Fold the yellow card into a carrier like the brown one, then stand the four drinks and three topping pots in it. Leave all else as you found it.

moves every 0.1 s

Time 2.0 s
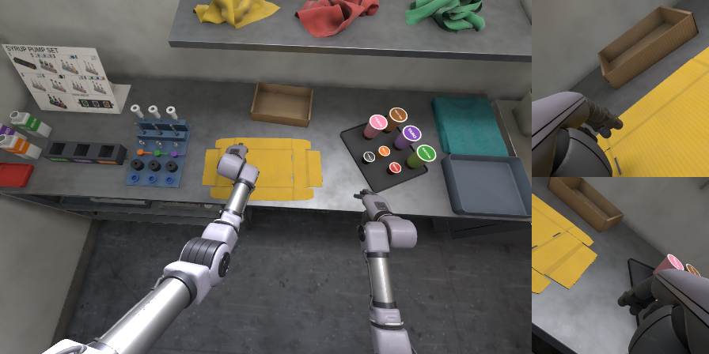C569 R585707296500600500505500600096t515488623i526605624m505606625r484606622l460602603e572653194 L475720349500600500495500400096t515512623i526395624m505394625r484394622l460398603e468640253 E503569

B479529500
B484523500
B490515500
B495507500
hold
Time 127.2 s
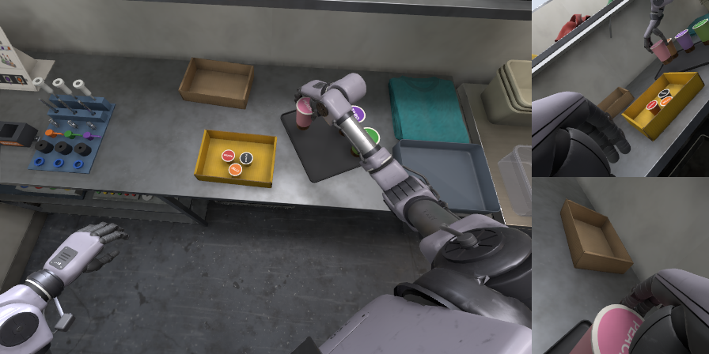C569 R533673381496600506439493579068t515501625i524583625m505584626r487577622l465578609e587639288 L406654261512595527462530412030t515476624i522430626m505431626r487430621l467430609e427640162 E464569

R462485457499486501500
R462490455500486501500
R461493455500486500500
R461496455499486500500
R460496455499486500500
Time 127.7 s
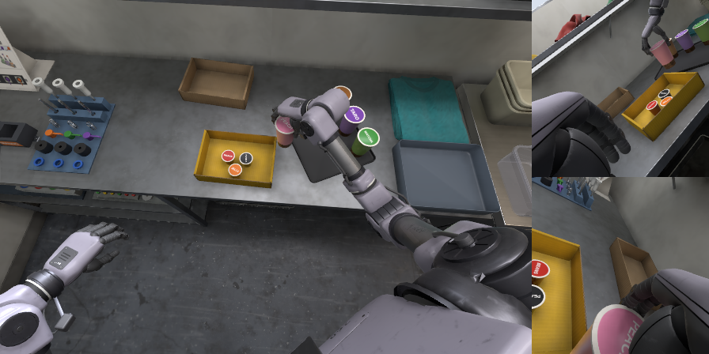C569 R515668360495600505424493564068t515501625i524583625m505584626r487577622l465578609e576648277 L406654261512595527462530412030t515476624i522430626m505431626r487430621l467430609e427640162 E464569

R462497456499486500500
R462498456500487500500
R464504458500487501500
R467513462499488500500
R479529476499492500500
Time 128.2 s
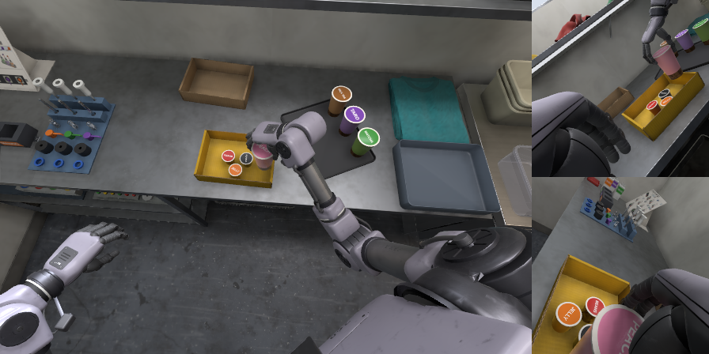C569 R496669337493600504411492544068t515501625i524583625m505584626r487577622l465578609e555654259 L406654261512595527462530412030t515476624i522430626m505431626r487430621l467430609e428640162 E464569

R491540490
R500537499
R501526501
R500518501
R501513500
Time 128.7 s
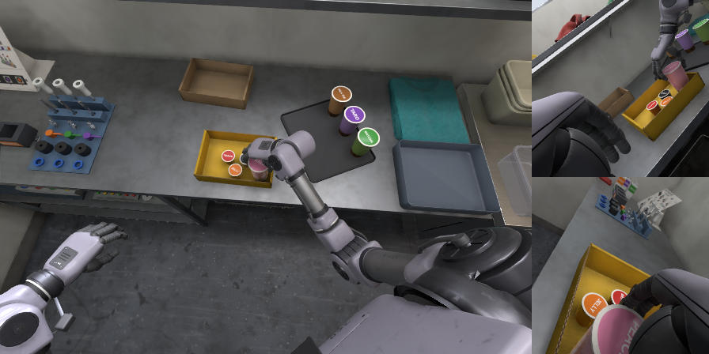C569 R492686333493600503409493540068t516501625i524583625m505584626r487577622l465578609e555654254 L406654261512595527462530412030t515476624i522430626m505431626r487430621l467430609e428640162 E464569

R501507500
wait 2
R500501500
R500502500t500510501i499490499m500494499r500499500
R500501500t500503501i500497500m500498500r500499500
R500500500t500499500i500501500m500501500r500501500
Rl500501500
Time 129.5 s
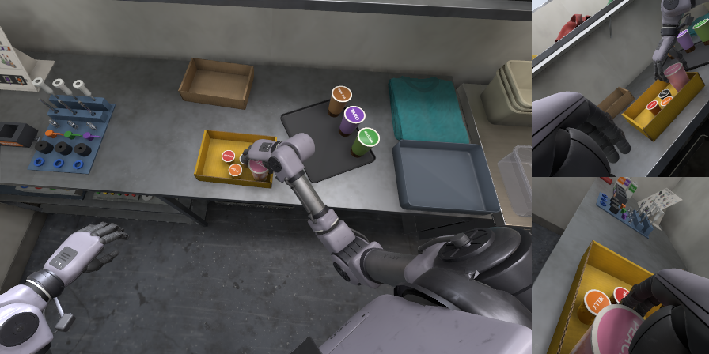C569 R493688333493600503409493540072t516498625i524584625m505585626r486578622l465578609e555654253 L406654261512595527462530412030t515476624i522430626m505431626r487430621l467430609e428640162 E464569

Rt500501500i500501500m500501500r500502500l500502500
R500499501t500501500i500501500m500501500r500502500
R500497501t500498501i500503500m500503500r500504500l499503500
R500492500t500493499i501509500m500508500r499508500l498508500
R500484501t500490498i501515500m500514500r499514500l497513498
R503470504500502500500t500490497i501514500m500514500r499516500l497514496
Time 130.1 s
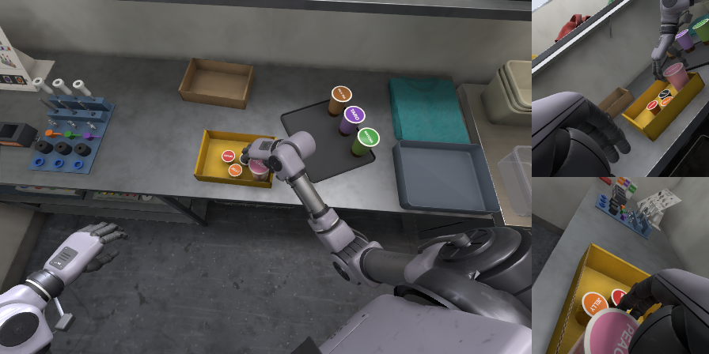C569 R493685333493600503409493540088t516492624i525594626m505594626r486587622l463588609e555654254 L406654261512595527462530412030t515476624i522430626m505431626r487430621l467430609e427640162 E464569

R509460509500505500500t500495498m500509499r499513499l497512495
R521470519500510500500t500499500r499510500
R532487530500515500500
R538498535500518500500t500501501r500503500
R538501536500519500500t500502501
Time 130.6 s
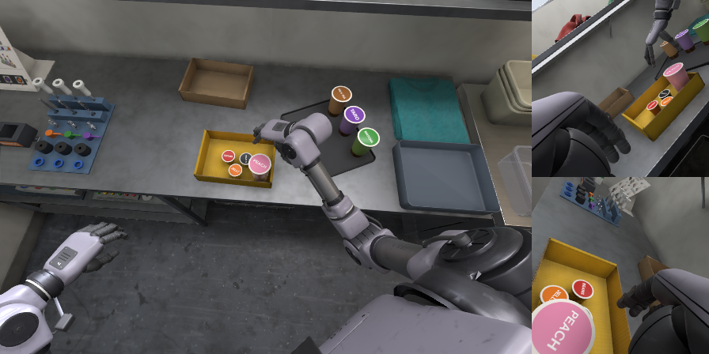C569 R504673344494600504419493558096t516487623i526603625m505603625r484603622l461600604e566653264 L406654261512595527462530412030t515476624i522430626m505431626r487430621l467430609e427640162 E464569

R537502535500519500500
R539502536500519499500t499503501
R538502535500519499500
R537502536501519500500
R537501536501519500500t500501500
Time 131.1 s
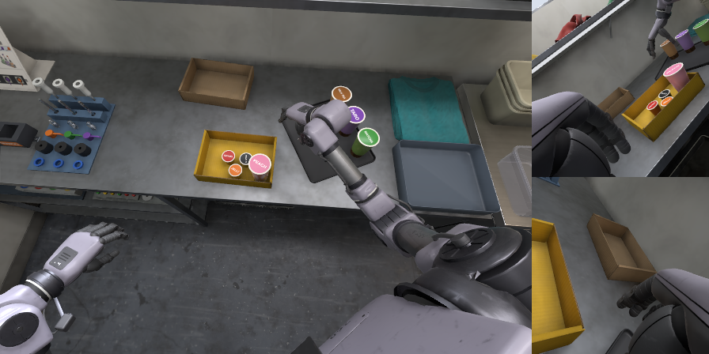C569 R524674363496600505443493582096t515490624i526603625m505603625r484603622l461600604e582648274 L406654261512595527462530412030t515476624i522430626m505431626r487430621l467430609e427640162 E464569

R538501536501519500500
R538501535501519500500
R538502535500519499500
R537502535500519499500
R537501536501519499500
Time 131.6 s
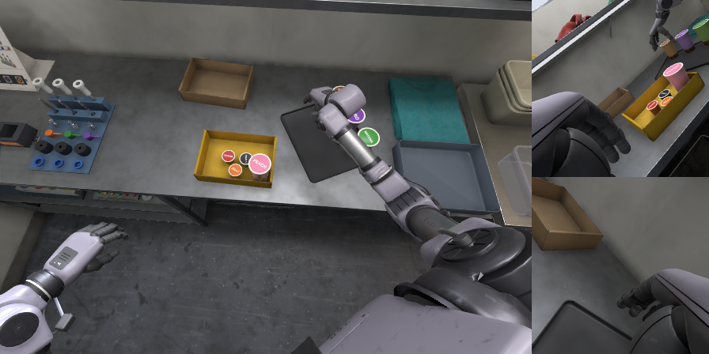C569 R544675382498600506474493596096t515491624i526603625m505603625r484603622l461600604e589641284 L406654261512595527462530412030t515476624i522430626m505431626r487430621l467430609e427640162 E464569

R537502535501518500500
R537502535501518500500
R537502536500519499500
R536502535500519499500
R537502535500519499500
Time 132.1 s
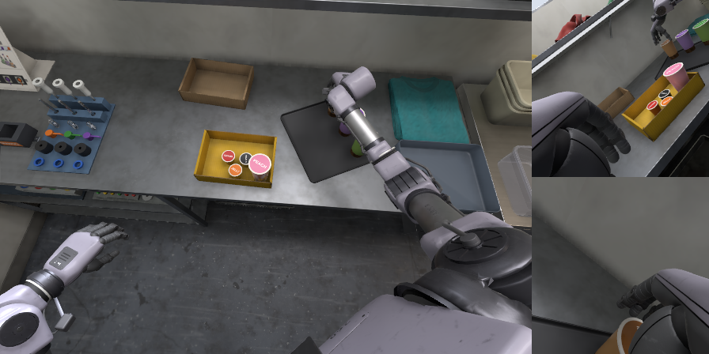C569 R563676400500600506507494600096t515491624i526603625m505603625r484603622l461600604e587635295 L406654261512595527462530412030t515476624i522430626m505431626r487430621l467430609e428640162 E464569

R535501533501518499500
R522501521501511499500
hold
hold
R499501499500500500500
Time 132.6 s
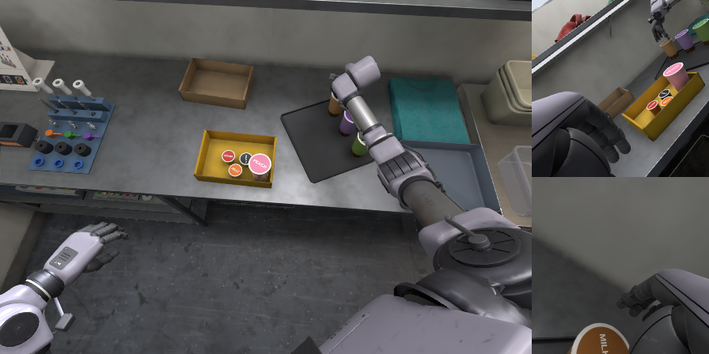C569 R573676409502600507524493597096t515491624i526603625m505603625r484603622l461600604e582631301 L406654261512595527462530412030t515476624i522430626m505431626r487430621l467430609e428640162 E464569

hold
hold
R502512501t500504501m500498500r500498500l500501500
R503524502t500507501i500497500m500494500r500495500l500499501
R502528501
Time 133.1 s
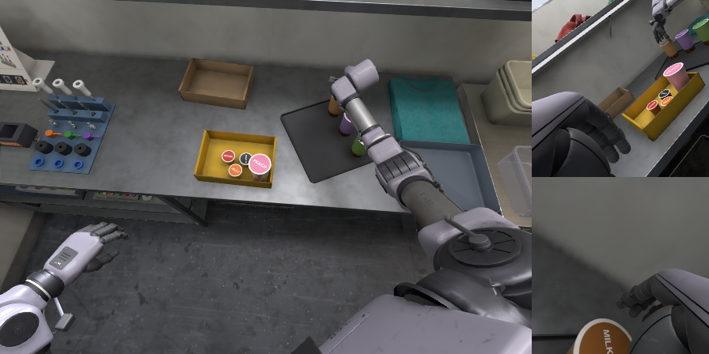C569 R573681410501600507524493597092t515494624i525601626m505601625r484601622l461601604e580631302 L406654261512595527462530412030t515476624i522430626m505431626r487430621l467430609e427640162 E464569

R500522500t500505500i500497500m500494500r500495500l501496502
R500515500t500499500i500496500m500494501r500495500
R500508500i500496500m500494500r500495500
R500503500t500498500i500496500m500495500r500495500l500498501
Ri500496500m500495500r500495500
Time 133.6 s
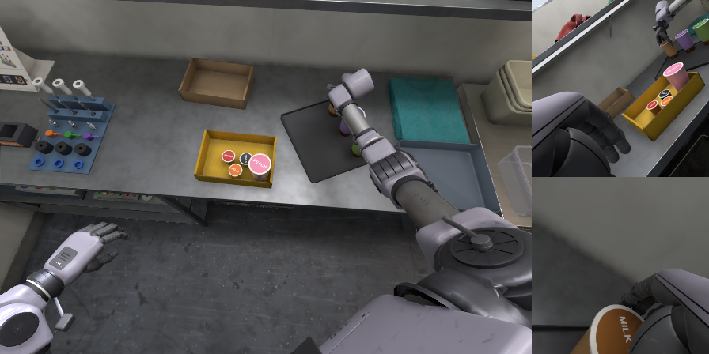C569 R573688410501600507524493597083t515495624i525595626m505591625r485593622l461597606e577632302 L406654261512595527462530412030t515476624i522430626m505431626r487430621l467430609e428640162 E464569

Ri500496500m500495500r500495500l500498501
Ri500496500m500495500r500495500l501497501
Ri500496500m500495500r500495500l501496502
Ri500496500m500495500r500495500
Ri500496500m500499500r500495500l501497501
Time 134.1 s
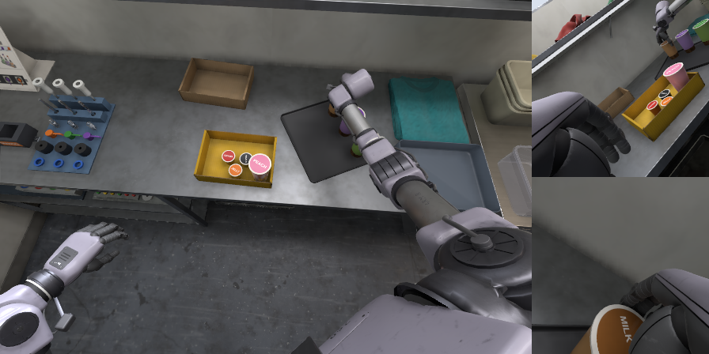C569 R574688410501600507524493597077t515495624i524588626m505585625r486585622l462592608e577632302 L406654261512595527462530412030t515476624i522430626m505431626r487430621l467430609e428640162 E464569

Ri500496500r500495500l501495501
Ri500496500m500501500r500495500l502493501
Ri500496500r500495500l501493501
Ri500496500r500495500l501494500
Ri500501500r500495500l501495500
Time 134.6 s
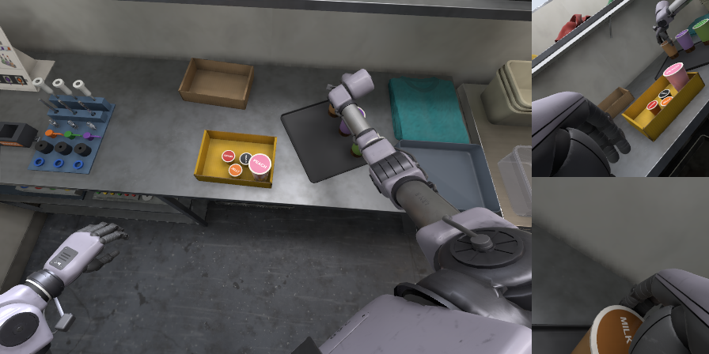C569 R574688410501600507524493597075t515494624i524583626m505585625r486578622l465582610e577632302 L406654261512595527462530412030t515476624i522430626m505431626r487430621l467430609e428640162 E464569

Rt500508502i500498500m500498500r500502500
Rt500516502i500494499m500496499
Rt501522502i499491499m500495499
Rt501518501i499490499m500494499r500499500
Ri499488499m500492499r500497500
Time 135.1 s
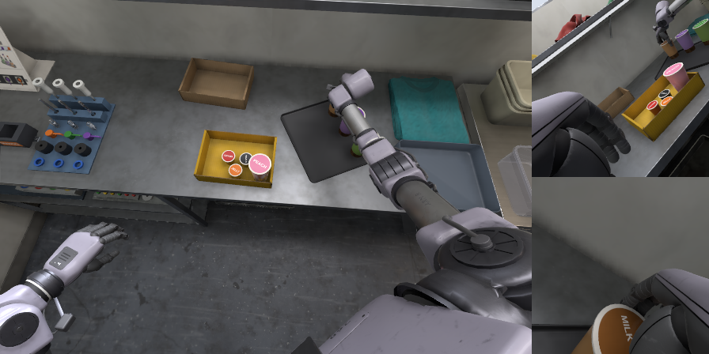C569 R574688410501600507524493597068t515502625i524584625m505585625r486579622l465579609e577632302 L406654261512595527462530412030t515476624i522430626m505431626r487430621l467430609e428640162 E464569

Rt501513501i499487499m500491499
hold
hold
R492482497500498500500
R481466493500496500500
R466466489500492500500
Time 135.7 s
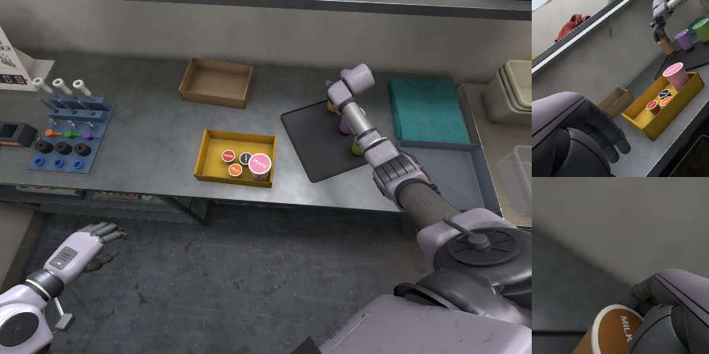C569 R569680408502600507520493598068t515501625i524583625m505584625r486578622l465579609e580633300 L406654261512595527462530412030t515476624i522430626m505431626r487430621l467430609e427640162 E464569

R454478484500489500500
R446488481500487500500
R446490481500487500500
R446490481499487500500
R447490481499487500500
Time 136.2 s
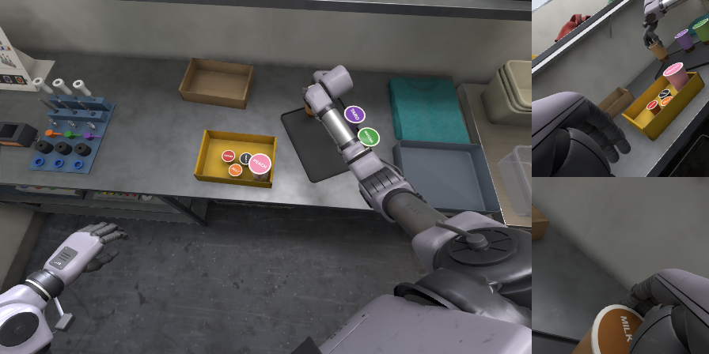C569 R545675399501600507500493600068t515501625i524583625m505584625r486578622l465579609e572639295 L406654261512595527462530412030t515476624i522430626m505431626r487430621l467430609e428640162 E464569

R445491481500487501500
R447491481500487501500
R447490481500487500500t499514501m500493499r500499500
R446490481500487500500
R446492481500487500500
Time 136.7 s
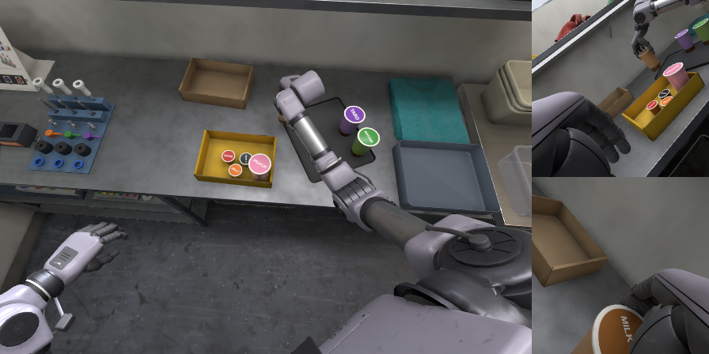C569 R514670387499600507475493596068t514501625i524583625m505585626r486579622l465579609e556643289 L406654261512595527462530412030t515476624i522430626m505431626r487430621l467430609e428640162 E464569

R446492481499487501500
R446494481499487501500
R446496481500487500500
R447498480500487500500
R446497480500487500500
